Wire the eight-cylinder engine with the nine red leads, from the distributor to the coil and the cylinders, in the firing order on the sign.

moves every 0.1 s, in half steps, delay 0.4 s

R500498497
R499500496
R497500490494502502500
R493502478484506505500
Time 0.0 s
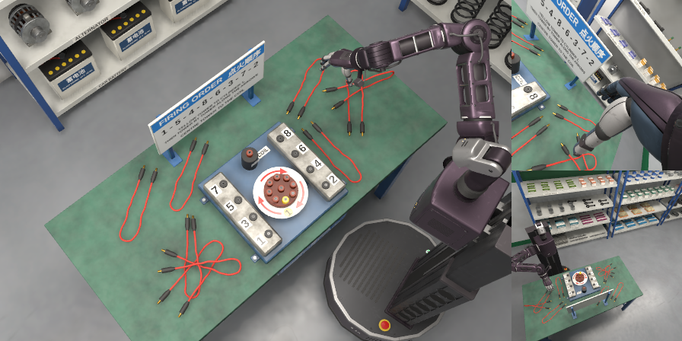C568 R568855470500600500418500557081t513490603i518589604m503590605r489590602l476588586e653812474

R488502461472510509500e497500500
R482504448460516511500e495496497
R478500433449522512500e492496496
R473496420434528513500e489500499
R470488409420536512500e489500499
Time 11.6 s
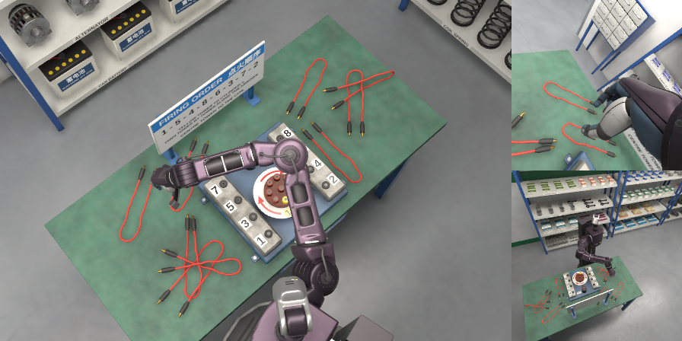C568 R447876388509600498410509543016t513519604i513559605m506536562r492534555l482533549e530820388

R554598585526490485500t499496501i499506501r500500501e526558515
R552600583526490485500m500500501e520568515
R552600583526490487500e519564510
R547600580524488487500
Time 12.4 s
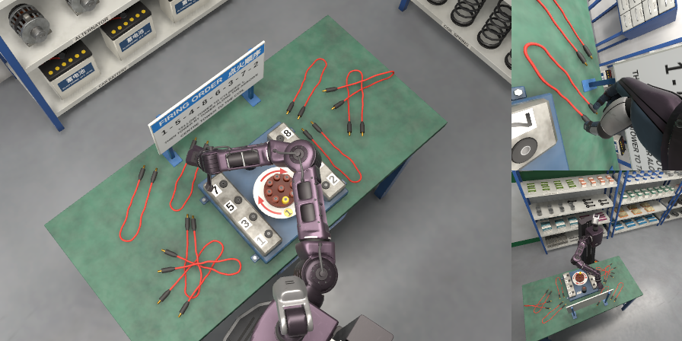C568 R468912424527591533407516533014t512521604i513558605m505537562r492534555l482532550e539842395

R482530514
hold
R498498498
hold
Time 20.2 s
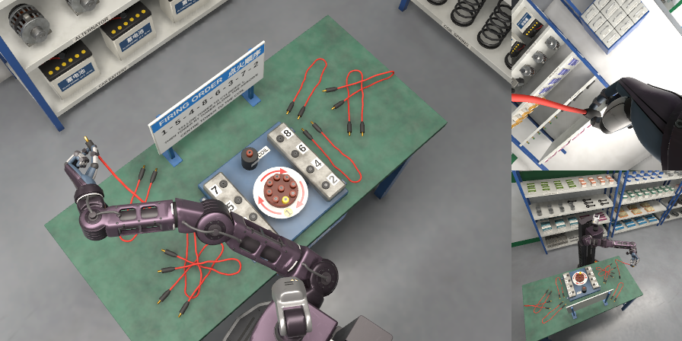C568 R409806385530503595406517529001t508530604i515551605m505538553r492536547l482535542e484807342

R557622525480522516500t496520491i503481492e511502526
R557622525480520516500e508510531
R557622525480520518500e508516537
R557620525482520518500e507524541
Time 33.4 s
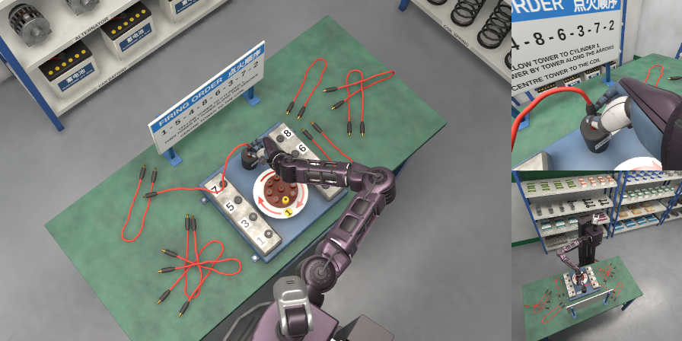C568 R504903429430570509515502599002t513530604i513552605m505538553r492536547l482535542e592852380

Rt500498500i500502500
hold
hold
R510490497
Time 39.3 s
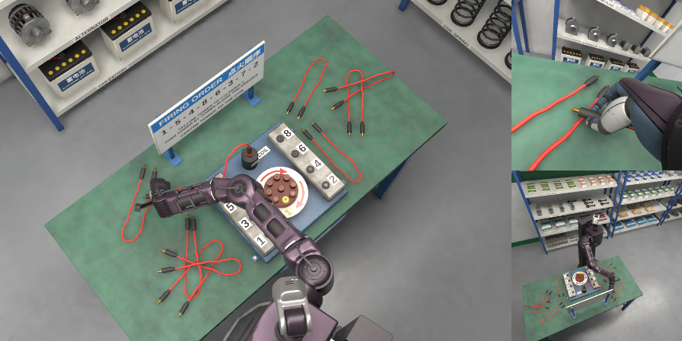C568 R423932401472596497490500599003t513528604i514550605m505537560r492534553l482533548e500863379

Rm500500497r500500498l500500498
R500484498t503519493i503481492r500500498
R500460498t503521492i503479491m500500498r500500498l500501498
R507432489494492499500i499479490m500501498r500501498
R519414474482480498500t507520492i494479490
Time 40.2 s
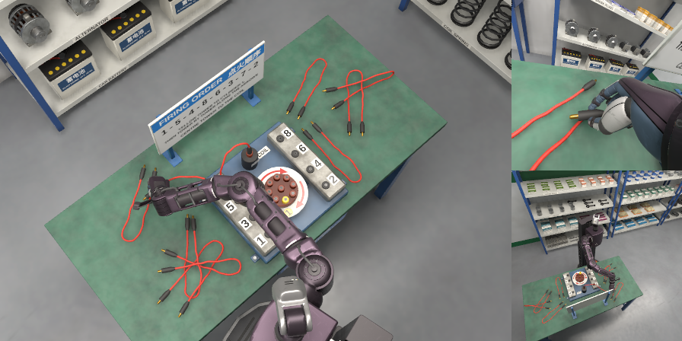C568 R424924400472596495487502599002t509529604i515550605m505537554r492534548l482534544e505857383

R546448441463448491500
R550454440462446495500t500520492r500501500
R555452446464444502500
R558454451465444510500
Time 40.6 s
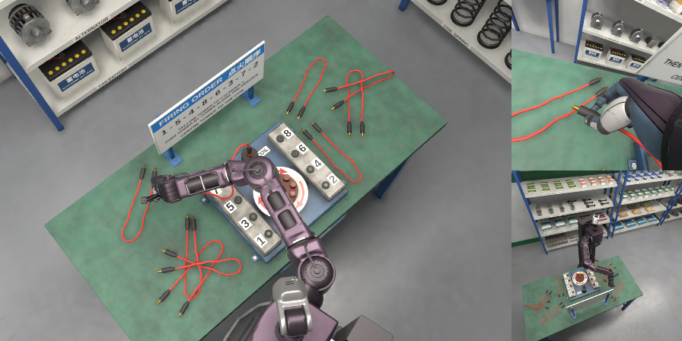C568 R431911390483593467462525589003t516529604i513550605m505538553r492535547l482535543e515849389

R563456459468446516500
R566460468469448524500t498520492i504478490
R571460477472450531500
R579462483477452538500
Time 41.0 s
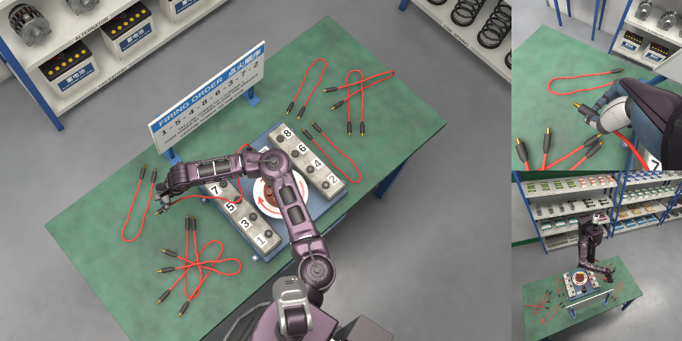C568 R441902379501583444436544563002t517529604i513551605m505538553r491536547l482535543e525848392

R584462492484456544500
R588466503492462551500
R589470511499468554500
R593472517507470555500
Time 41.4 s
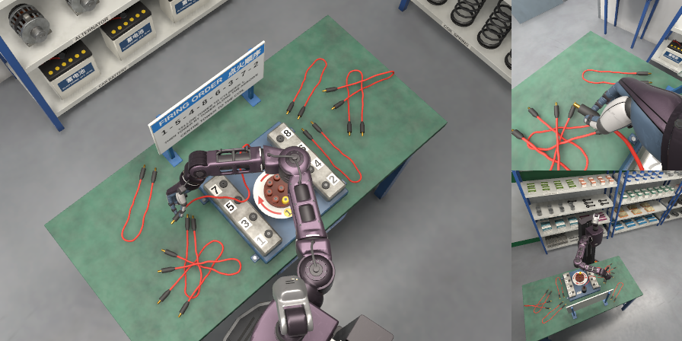C568 R454894373509572431413540530003t516529604i514551606m505538553r492536547l482535543e540852395

R594474520517474555500
R596478522526480554500
R596482524534484553500
R596484524540486549500e605462452
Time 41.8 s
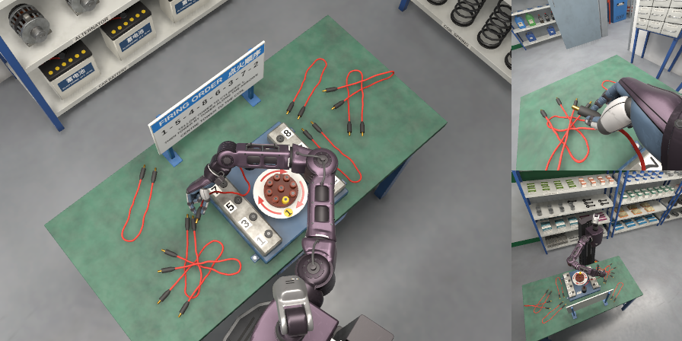C568 R470887374502571430401509506003t514529604i514551606m505538553r492536547l482535543e561854393

R594486524545488544500e597460449
R594490524550488538500e590464443
R590492521552488535500
R586496519555488531500
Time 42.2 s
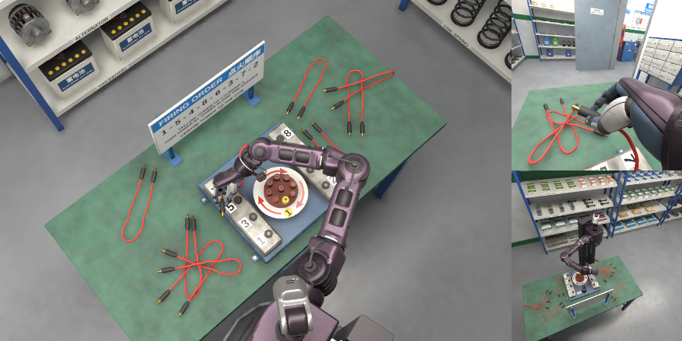C568 R488884380484580442404474492003t514529604i514551606m505538553r492536547l482535543e581848386

R583500516557488529500
R579502514559488525500e565508431
R575504513560488523500e563528427
R571506511560486519500e555538430
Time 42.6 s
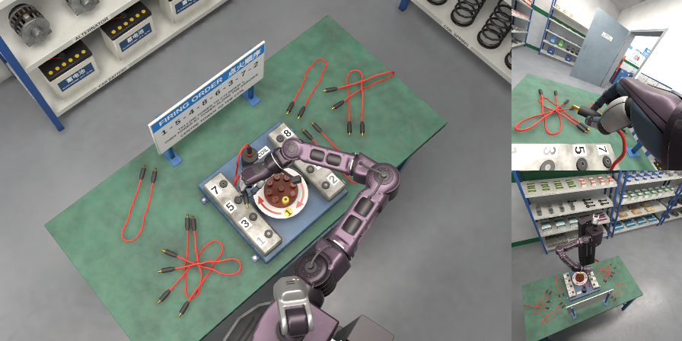C568 R505882385465588468414456474003t514529604i515551606m505538553r492536547l482535543e598841375

R567510508561484516500e544528435
R562512506561482512500
R556516505561480512500
R552518504559478511500
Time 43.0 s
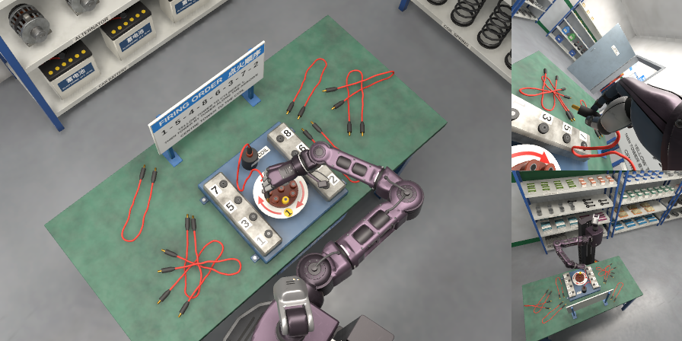C568 R520882389451587499425456451003t514529604i515551606m505538553r492536547l482535543e609845361

R544524505557476511500
R537530511557474513500t505520492
R514538518549476514500
R487550527535482510500
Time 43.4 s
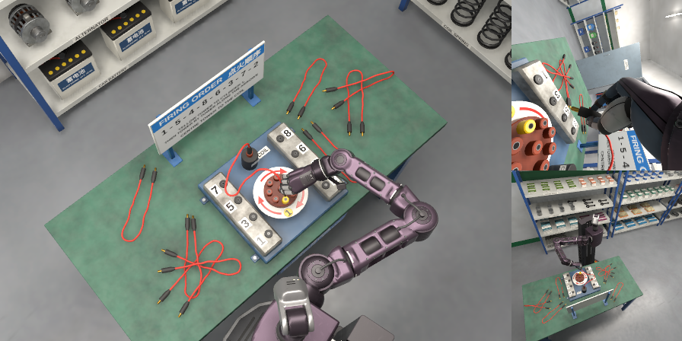C568 R532885391441577525435474428003t512529604i515551606m505538553r492536547l482535543e616850350

R464554530519490506500e477540538
R454550529e475536541
R461534519e480526532
R479516509500500498500
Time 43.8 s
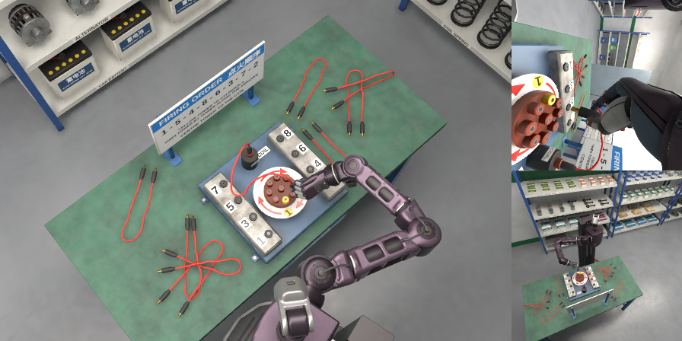C568 R537890394429559539449496414003t513529604i515550605m505538553r492536547l482535543e616858347

hold
hold
hold
hold
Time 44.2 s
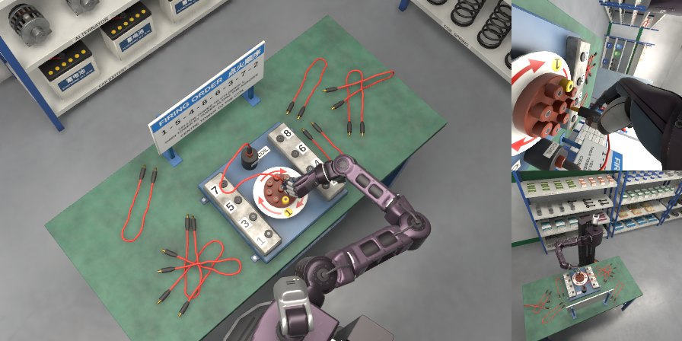C568 R530899399427556540452500412003t513529604i515550605m505538553r492536547l482535543e613863353

hold
R496500500
hold
R494500499
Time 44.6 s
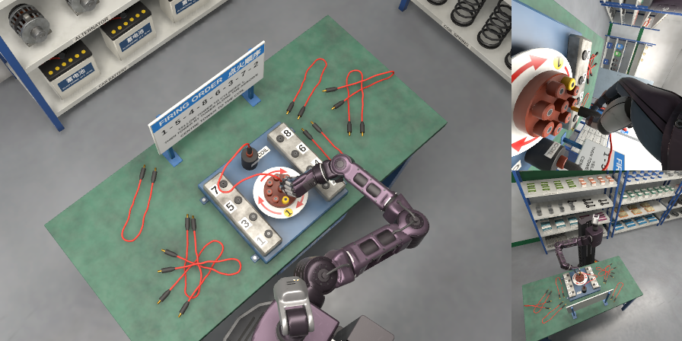C568 R530899399427556540452500412003t513529604i515550605m505538553r492536547l482535543e613863353

R496500500t505521492
hold
hold
hold
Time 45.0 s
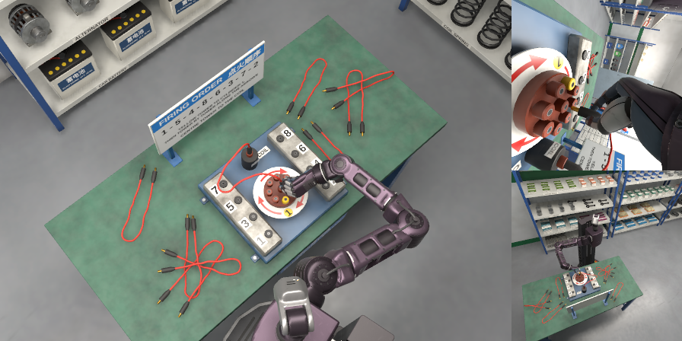C568 R530899399427556540452500412003t513529604i515550605m505538553r492536547l482535543e612863353

hold
hold
hold
hold
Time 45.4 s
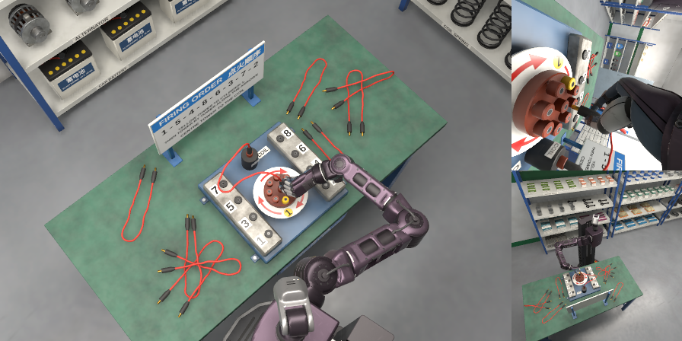C568 R529899399427556540452500412003t515529604i515550605m505538553r492536547l482535543e612863353

hold
hold
hold
hold
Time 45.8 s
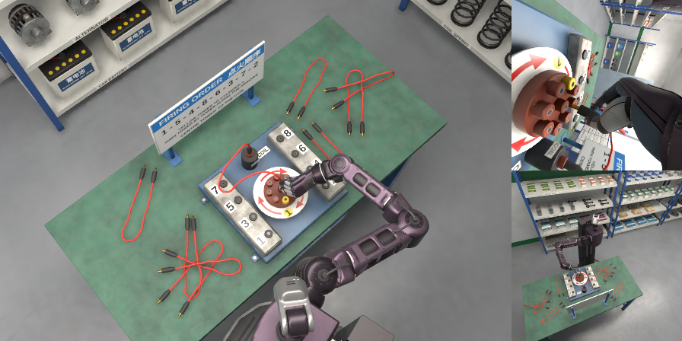C568 R529899399427556540452500412003t515529604i515550605m505538553r492536547l482535543e612863353

hold
hold
hold
hold
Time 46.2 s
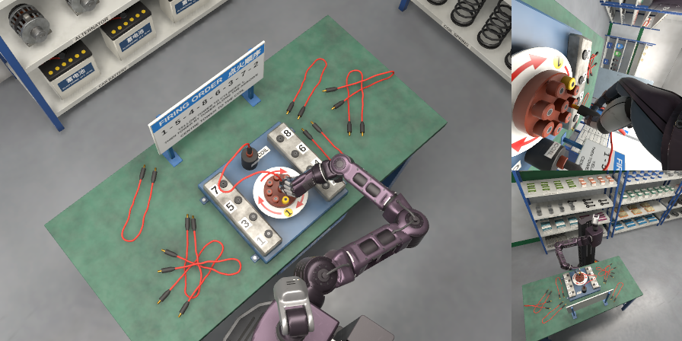C568 R529899399427556540452500412003t516529604i515550605m505538553r492536547l482535543e612863353

hold
hold
hold
Rt502521491
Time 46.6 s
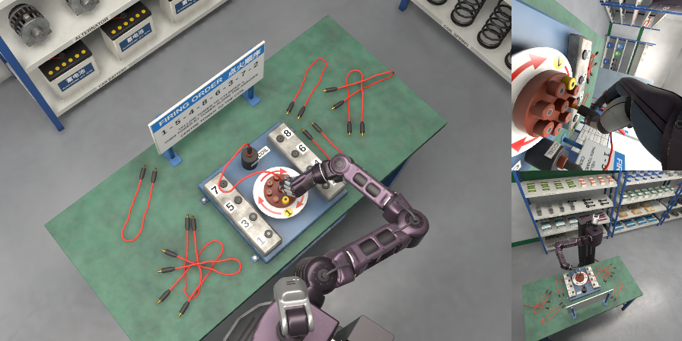C568 R529899399427556540452500412003t516529604i515550605m505538553r492536547l482535543e612863353

hold
hold
hold
hold
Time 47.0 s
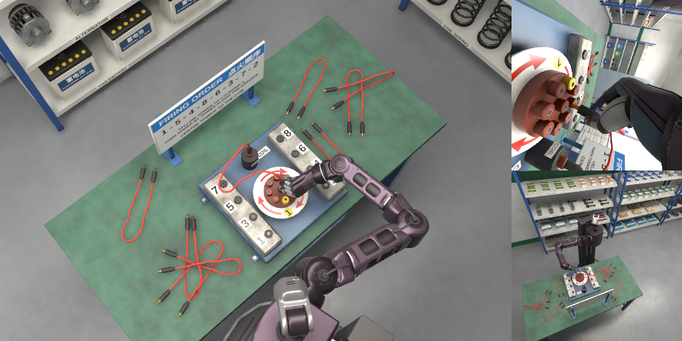C568 R529899399427556540452500412003t516529604i515550605m505538553r492536547l482535543e612863353

hold
hold
hold
hold
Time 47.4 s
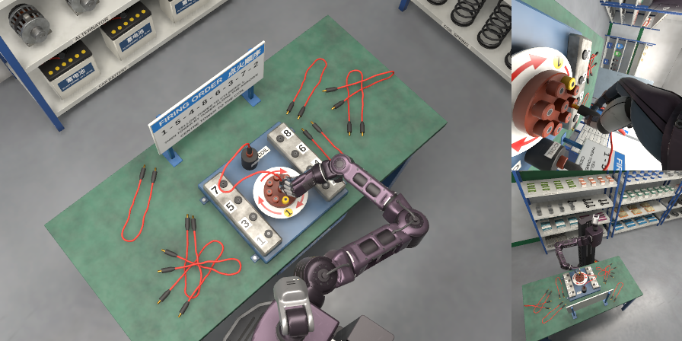C568 R529899399427556540452500412003t516529604i515550605m505538553r492536547l482535543e612863353

hold
Rt501520492
hold
hold
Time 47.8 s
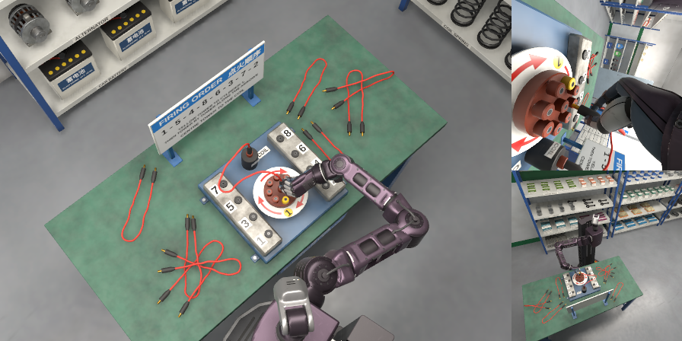C568 R529899399427556540452500412003t516529604i515550605m505538553r492536547l482535543e612863353

hold
hold
R498502500505500505500
R496504500511500509500e500530486
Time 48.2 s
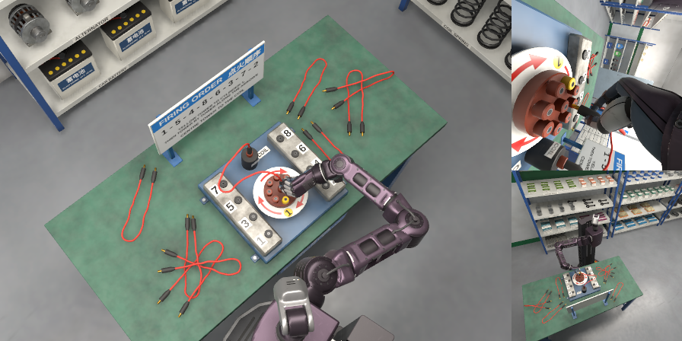C568 R529899399427556540452500412003t515529604i515550605m505538553r492536547l482535543e612863353

R496506501513500512500
R496506500513500512500e496542481
hold
hold
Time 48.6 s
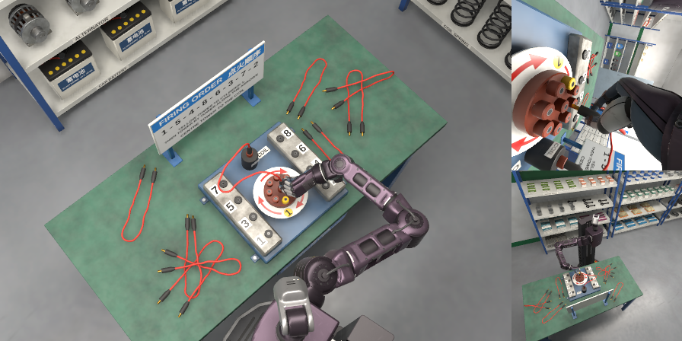C568 R529899399426554541452501412003t515529604i515550605m505538553r492536547l482535543e613865352

hold
hold
R498500500
hold
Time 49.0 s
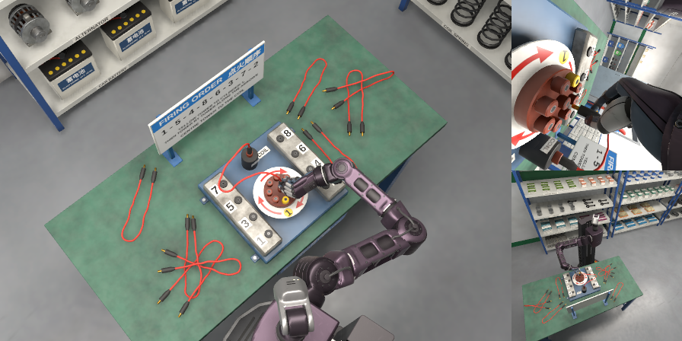C568 R529900400423546544452504412003t515529604i515550605m505538553r492536547l482535543e612870350

hold
hold
hold
hold
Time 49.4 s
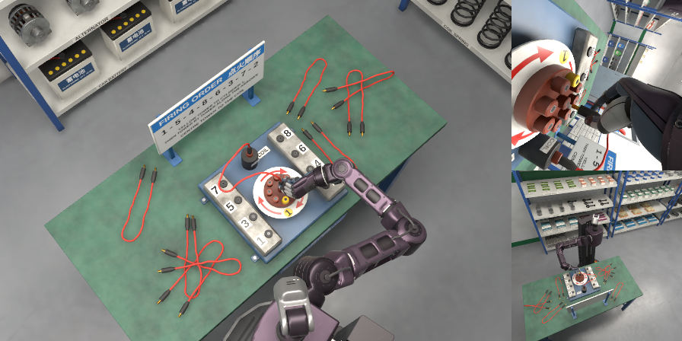C568 R529900400423547544452504412003t515529604i515550605m505538553r492536547l482535543e612870350

hold
hold
hold
hold
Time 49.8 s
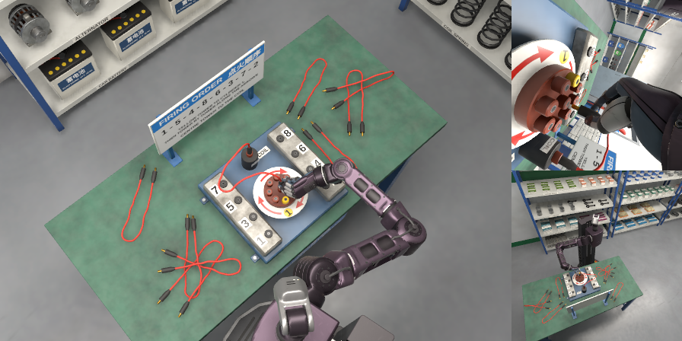C568 R529900400423547544452504412003t515529604i515550605m505538553r492536547l482535543e612870350

R498508500
R498514498
R498518498
R498516498
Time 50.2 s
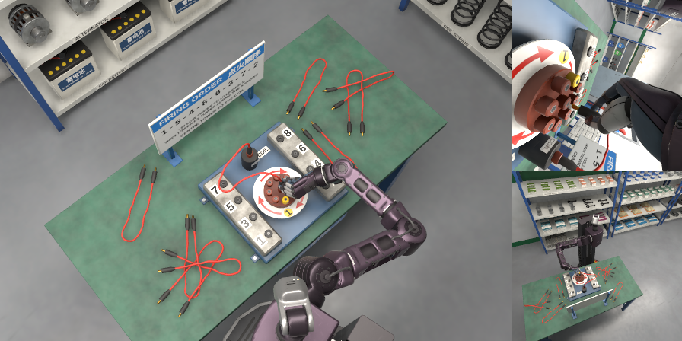C568 R529900400423547544452504412003t515529604i515550605m505538553r492536547l482535543e612870350

R498512500
hold
hold
hold
